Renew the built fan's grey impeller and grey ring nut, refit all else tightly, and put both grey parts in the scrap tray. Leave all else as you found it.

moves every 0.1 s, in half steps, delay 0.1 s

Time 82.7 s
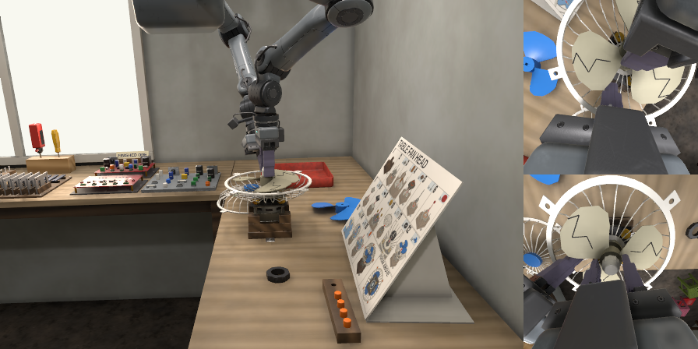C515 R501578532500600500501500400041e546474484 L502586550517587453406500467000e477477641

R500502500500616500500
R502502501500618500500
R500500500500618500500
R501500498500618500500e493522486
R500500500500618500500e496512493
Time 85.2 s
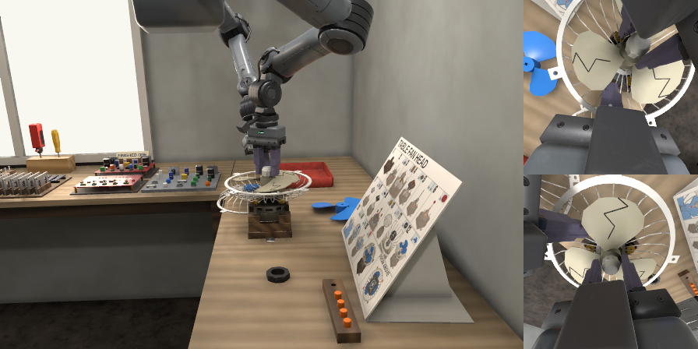C515 R501578532500600500578500437031e543486477 L502586549517587453406500467000e477477640

hold
R500500500500502500500
hold
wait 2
R500500500500450500500e507478512
R500500500500400500500
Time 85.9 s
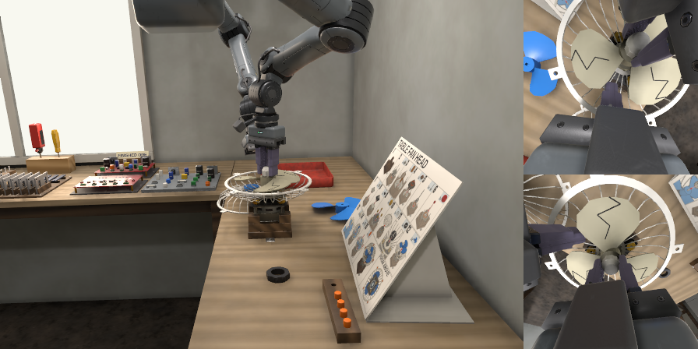C515 R501578532500600500577500436031e544484478 L502586549517587453406500467000e477477640

R500500500500384500500
R500500500502384501500e508458525
R500500500502382501500e506472516
R499500502500382500500e504484507
R498500501500382500500e501494502
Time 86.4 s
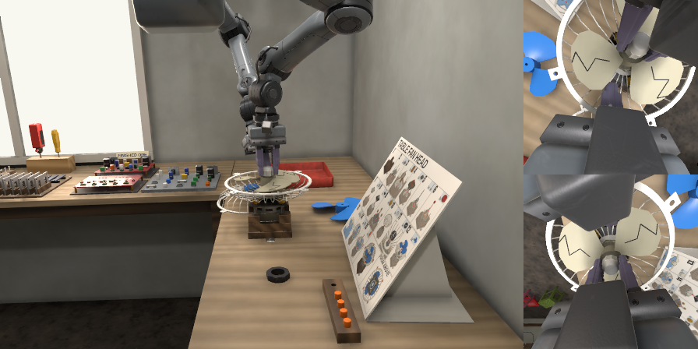C515 R502578532500600500592500540031e546475483 L502586549517587453406500467000e477477641

R498500501502382501500e501500498
R500500500502382501500e501502496
R498500499500382500500e501504496
R498500499500382500500e501500498
R500500500499382502500e502494501
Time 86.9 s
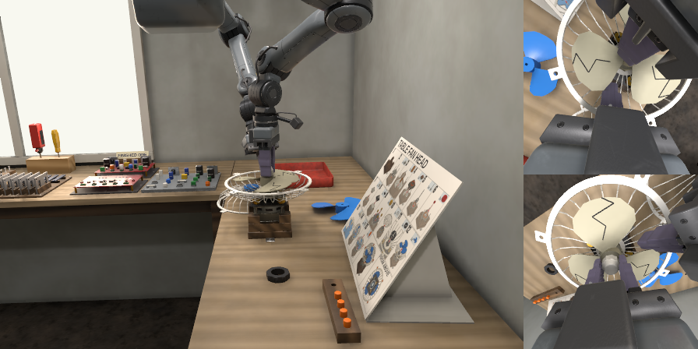C515 R502578532500600500505500600031e545475483 L502586550517587453406500467000e477477641

R500500500499382502500e501500498
R498500499499382502500e501506496
R498500499500382500500e501502498
R498500499500382500500e501500498
R500500500500382500500e500498500
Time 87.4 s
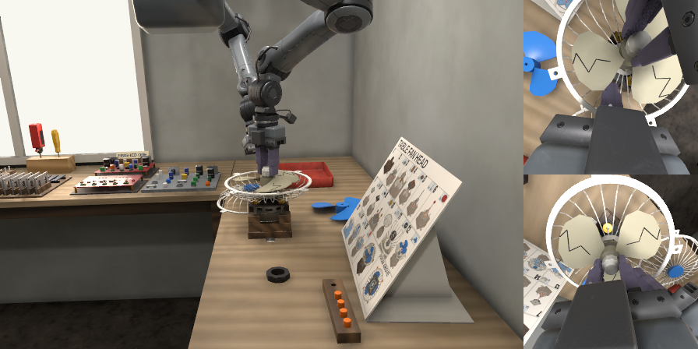C515 R502578532500600500412500548031e545475483 L502586550517587453406500467000e477477640

R501500498499382502500e501496502
R501500498500382500500e502498499
R501500498500382500500e499506496
R500500500500382500500e499498502
R500500500500382500500e499498504
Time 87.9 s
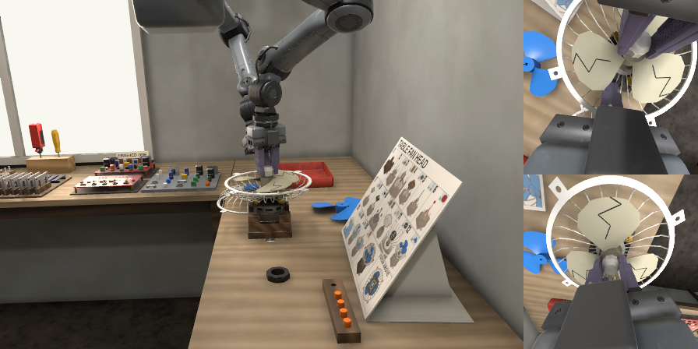C515 R501578532500600501418500442031e546475483 L502586550517587453406500467000e477477640

R500500500500382500500e499500502
R500500500500386500511e499498502
R500500500500404500500
R500500500500428500500
R502500501500460500500
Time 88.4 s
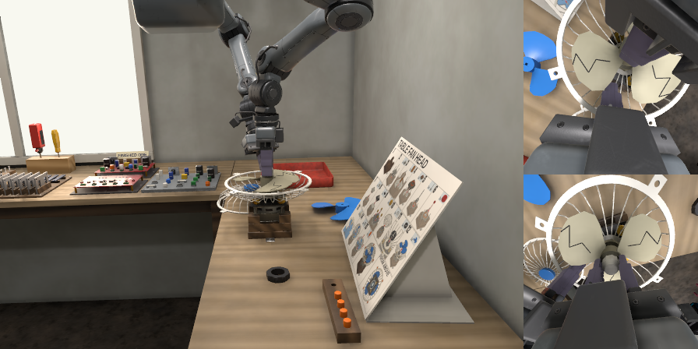C515 R501578532499600500504500400031e546472485 L502586550517587453406500467000e477477641

hold
R500500500500498500500
hold
hold
hold
R500500500500550500500
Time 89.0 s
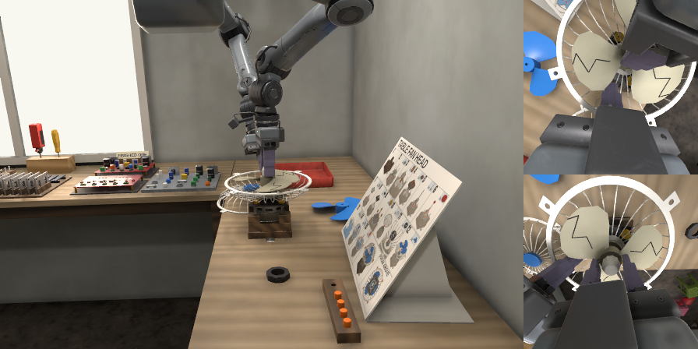C515 R502578532499600500516500401042e546472485 L502586549517587453406500467000e477477641

R500500500500600500500
R500500500498616499500
R500500500498618499500
R500500500500618500500
R501500498500618500500e492530483
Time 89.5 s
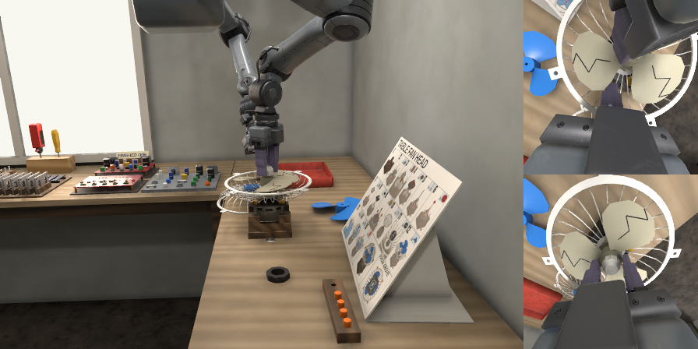C515 R501577532499600500423499436042e545482479 L502586550517587453406500467000e477477641

R500500500500618500500e496514493
R499500502500616500500e499500502
R500500500498616499500e499498502
R500500500498618499500e498502499
R500500500500618500500e500500500
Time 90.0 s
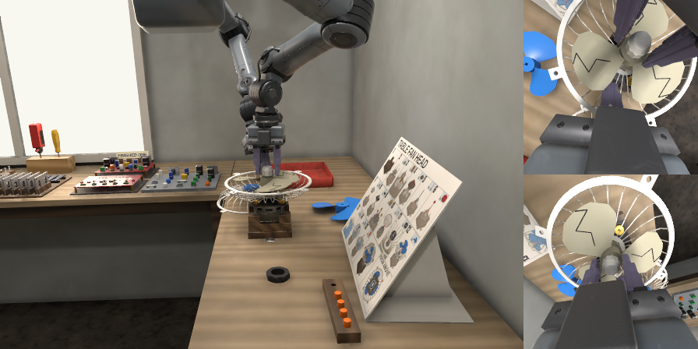C515 R501577532499600500409499541042e544484478 L502586550517587453406500467000e477477640

R500500500500618500500e501504498
R500500500498618499500e499500502
R500500500498618499500e501494504
R500500500500618500500e500500500
R500500500500618500500e500500500
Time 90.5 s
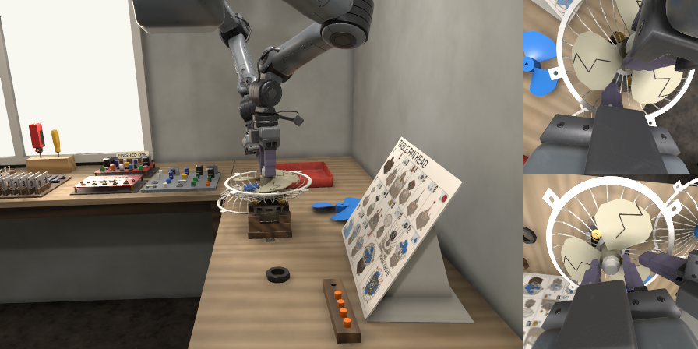C515 R502578532500600500497500600042e544484478 L502586550517587453406500467000e477477641

R500500500500618500500e498502499
R500500500500618500500e500500500
R501500498500618500500e500500500
R500500500498618499500e500502500
R499500502499618502500e501494504
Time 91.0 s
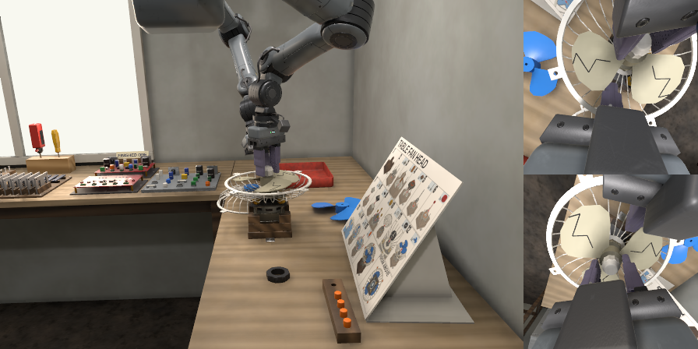C515 R502578532500600500589500547042e544484477 L502586549517587453406500467000e477477641

R499500502500618500500e500498500
R502498499498618499500e498502499
R499500498499614502460
R500500500500596500460e495522486
R500502500500572500460
